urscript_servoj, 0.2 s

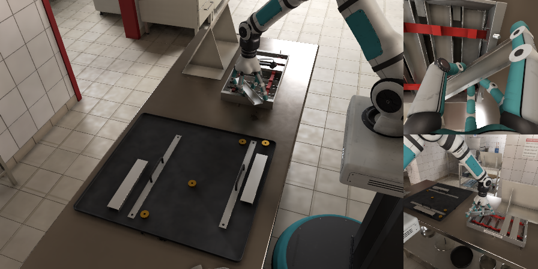R joints 30 40 97 5 45 -75, 549 -259 54, 0 8 -100, 75 66 5, 40, tips 0 -28 146, 101 -33 138, 15 23 146, -16 23 146, -102 -33 138. Torso joints 742. Base. Camera 278 907 933, 27 -67 -69, -94 -34 -4
servoj([0.5179, 0.6971, 1.6926, 0.0906, 0.7923, -1.3052])
rq_move(191)
set_thumb([0.000, -0.028, 0.146])
set_index([0.101, -0.033, 0.138])
set_middle([0.015, 0.023, 0.146])
set_ring([-0.016, 0.023, 0.146])
set_little([-0.102, -0.033, 0.138])
set_torso([0.742])
set_base([0.000, 0.000, 0.0000])

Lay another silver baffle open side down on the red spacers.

servoj([0.5171, 0.6970, 1.6927, 0.0907, 0.7921, -1.3043])
rq_move(215)
set_thumb([0.000, -0.016, 0.141])
set_index([0.094, -0.031, 0.142])
set_middle([0.011, 0.013, 0.142])
set_ring([-0.012, 0.014, 0.142])
set_little([-0.095, -0.031, 0.142])
set_base([0.000, 0.000, 0.0001])
